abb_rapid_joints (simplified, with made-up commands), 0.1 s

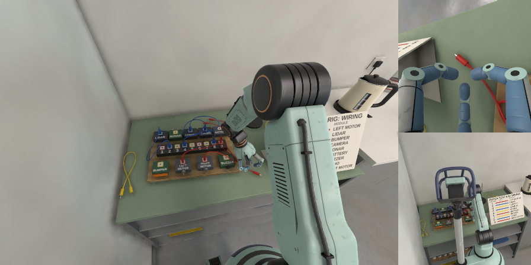R joints 3 38 108 -32 54 -29, 385 -128 898, -33 -42 -84, 52 66 -54, 22, tips 0 -19 133, 16 10 132, -16 10 133. Torso joints 302. Base. Camera 49 196 1554, 67 -12 -73, -18 -98 0
MoveAbsJ [2.7,37.6,107.7,-32.4,53.6,-29.1], v10, fine, tool0;
g_MoveTo 22.2;
Set_thumb [0.0,-19.4,132.7];
Set_index [16.3,9.9,132.4];
Set_middle [-16.2,9.5,132.8];
Set_torso [301.7];
Set_base [0.0,0.0,0.0];

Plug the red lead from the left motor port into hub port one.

MoveAbsJ [4.0,39.3,109.4,-34.8,50.2,-27.6], v150, fine, tool0;
Set_index [16.7,9.8,131.9];
Set_middle [-16.2,9.4,132.9];
